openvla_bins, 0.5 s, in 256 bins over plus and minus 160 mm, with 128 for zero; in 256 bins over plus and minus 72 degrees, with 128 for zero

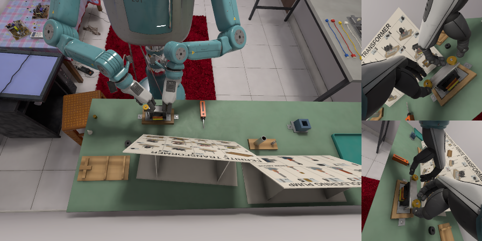R -150 -63 736, -7 43 90, 85 49 -17, 29, tips 15 25 124, 24 69 125, 7 69 125. L -54 -63 738, -7 42 91, 8 -90 42, 30, tips 15 -24 125, 24 -69 125, 6 -69 126. Base. Camera 1558, 6 -42 -90

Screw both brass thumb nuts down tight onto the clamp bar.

127 131 135 131 106 82 78 128 128 128 128 128 128 128 128 128 127 131 136 131 106 82 82 128 128 128 128 128 128 128 128 128 128 128 128
